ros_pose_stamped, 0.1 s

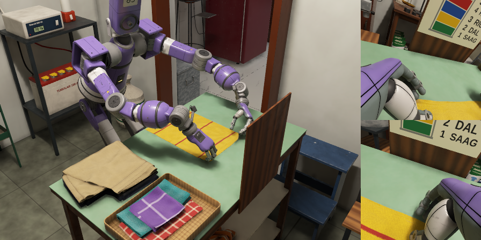R 727 -112 840, -10 34 -93, 99 0 -10, 30, tips 15 24 124, 21 69 125, 4 69 125, -12 65 121. L 728 110 841, -6 -82 -57, -99 0 11, 31, tips 16 -24 124, 21 -70 126, 4 -69 125, -13 -67 122. Base. Camera 1433 -1066 1766, -56 63 -54, 75 66 -2
right_pose: {position: {x: 0.7273, y: -0.1123, z: 0.8401}, orientation: {x: -0.701, y: -0.690, z: -0.086, w: 0.159}}
right_gripper: {position: 0.0299}
right_thumb: {thumb_x: 0.0150, thumb_y: 0.0243, thumb_z: 0.1239}
right_index: {index_x: 0.0212, index_y: 0.0695, index_z: 0.1251}
right_middle: {middle_x: 0.0037, middle_y: 0.0690, middle_z: 0.1250}
right_ring: {ring_x: -0.0124, ring_y: 0.0650, ring_z: 0.1214}
left_pose: {position: {x: 0.7280, y: 0.1098, z: 0.8405}, orientation: {x: 0.643, y: -0.610, z: 0.292, w: 0.359}}
left_gripper: {position: 0.0307}
left_thumb: {thumb_x: 0.0155, thumb_y: -0.0241, thumb_z: 0.1243}
left_index: {index_x: 0.0208, index_y: -0.0703, index_z: 0.1259}
left_middle: {middle_x: 0.0040, middle_y: -0.0694, middle_z: 0.1254}
left_ring: {ring_x: -0.0127, ring_y: -0.0670, ring_z: 0.1220}
base: {forward: 0.0000, left: 0.0000, turn_left: 0.000}

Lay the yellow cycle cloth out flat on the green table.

right_pose: {position: {x: 0.7286, y: -0.1132, z: 0.8361}, orientation: {x: -0.701, y: -0.690, z: -0.086, w: 0.159}}
right_gripper: {position: 0.0313}
right_thumb: {thumb_x: 0.0149, thumb_y: 0.0238, thumb_z: 0.1248}
right_index: {index_x: 0.0210, index_y: 0.0697, index_z: 0.1257}
right_middle: {middle_x: 0.0038, middle_y: 0.0694, middle_z: 0.1255}
right_ring: {ring_x: -0.0122, ring_y: 0.0696, ring_z: 0.1220}
left_pose: {position: {x: 0.7287, y: 0.1104, z: 0.8375}, orientation: {x: 0.644, y: -0.609, z: 0.292, w: 0.359}}
left_gripper: {position: 0.0310}
left_thumb: {thumb_x: 0.0152, thumb_y: -0.0231, thumb_z: 0.1245}
left_index: {index_x: 0.0211, index_y: -0.0700, index_z: 0.1252}
left_middle: {middle_x: 0.0039, middle_y: -0.0705, middle_z: 0.1254}
left_ring: {ring_x: -0.0121, ring_y: -0.0703, ring_z: 0.1211}
